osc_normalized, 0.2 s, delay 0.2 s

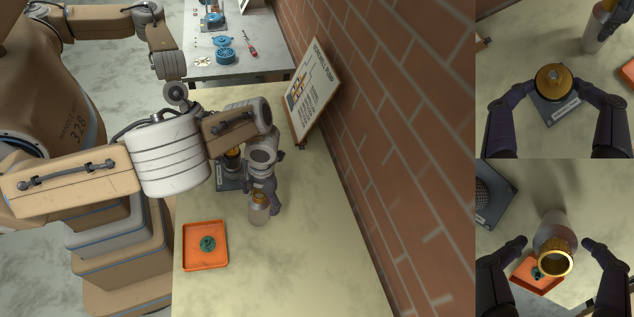R 479 -266 788, 0 0 -100, 45 -89 0, 79, tips 0 -48 146, 0 47 147. L 454 -92 801, 47 -47 -75, -70 -71 0, 46, tips 0 31 145, 0 -32 146. Base. Camera 330 -599 1443, 17 59 -79, 95 -31 -3

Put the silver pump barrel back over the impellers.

[0.003, 0.001, -0.001, 0.000, 0.000, 0.000, 0.11, 0.000, 0.060, 0.000, 0.000, -0.059, 0.000, -0.001, 0.000, -0.007, 0.000, 0.000, 0.000, 0.48, 0.000, 0.170, 0.071, 0.000, -0.232, 0.116, 0.000, 0.000, 0.000]
